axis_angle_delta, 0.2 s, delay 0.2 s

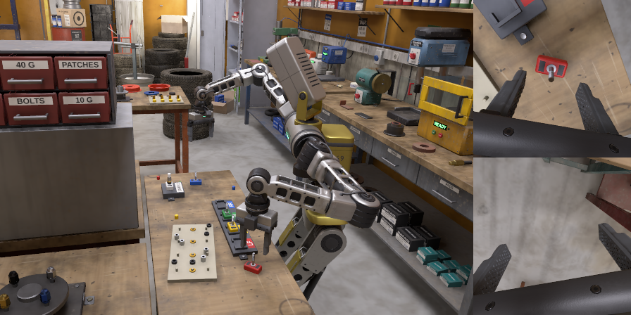R 478 -355 131, 0 0 -100, 75 66 0, 110. L 243 480 83, 0 0 -100, -88 48 0, 63. Base. Camera 307 1503 757, 0 -93 -36, -100 -1 4

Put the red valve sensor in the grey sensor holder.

right position: 0.0 0.0 0.0
left position: 0.0 0.0 -1.2; rotation: 0.89 0.21 0.40 0.3
base: 0.0 0.0 0.0
